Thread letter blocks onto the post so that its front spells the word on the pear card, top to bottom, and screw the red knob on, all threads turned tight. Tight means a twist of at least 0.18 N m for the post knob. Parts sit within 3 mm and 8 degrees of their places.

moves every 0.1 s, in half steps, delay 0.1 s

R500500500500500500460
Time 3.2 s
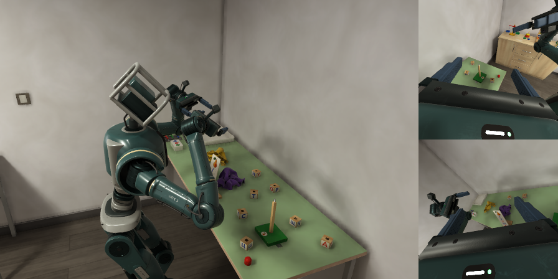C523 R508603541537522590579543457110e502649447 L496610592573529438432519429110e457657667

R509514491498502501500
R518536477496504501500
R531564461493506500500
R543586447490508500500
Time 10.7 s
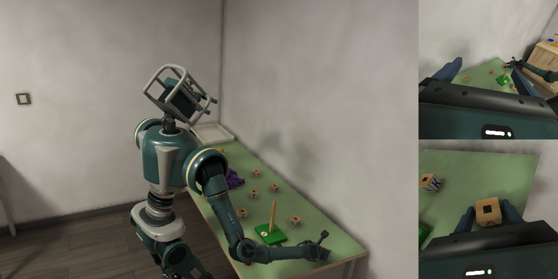C523 R633749518550556567580500440058e535701464 L509610613593529476470519407110e442657663

hold
hold
hold
R499500498500502500494
hold
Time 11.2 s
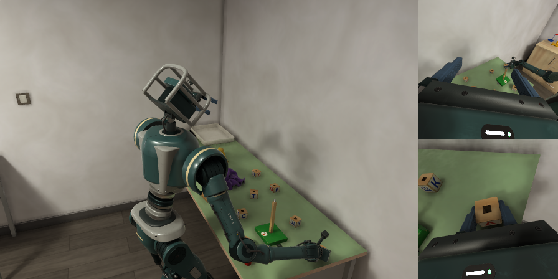C523 R633750518550556566580500440044e535701464 L509610613593529476470519407110e442657663

R500500500
hold
R500484503
R498456504
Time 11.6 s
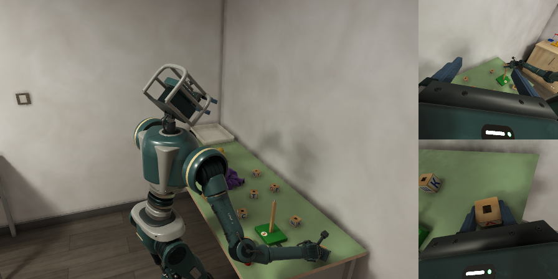C523 R633750518550556566579500439044e535701464 L509610613593529476470519407110e442657663

R495432513500498500500
R490418531500494500500
R484418550500492500500
R478424565500492500500e511490495
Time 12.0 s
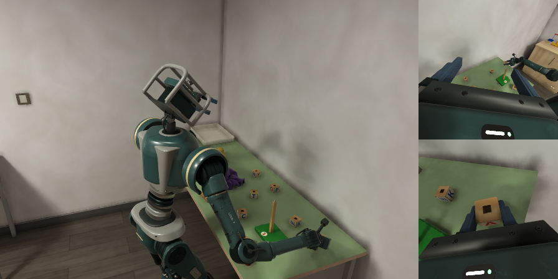C523 R632734523549556567581500441044e535697458 L509610613593529476470519407110e442657663

R470428583502490499500
R466426598502488499500
R466424603500488500500
R465426606500488500500
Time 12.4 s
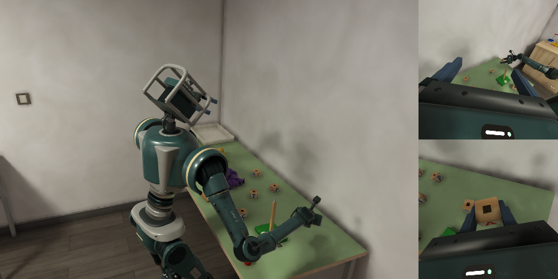C523 R625718542544556571585500448044e539696459 L509610613593529476470519407110e442657663

R462426606501488502500e537504552
R462426606501488502500e540504563
R462426606500486500500e543500567
R464426604500486500500
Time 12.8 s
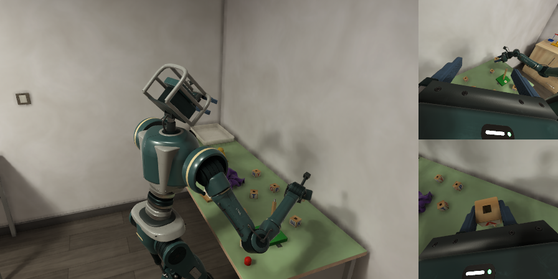C523 R617702565537556574590500456044e547696470 L509610613593529476470519407110e442657663

R466426603502488499500
R464428602502488499500
R468438589501490502500
R476454566501492502500
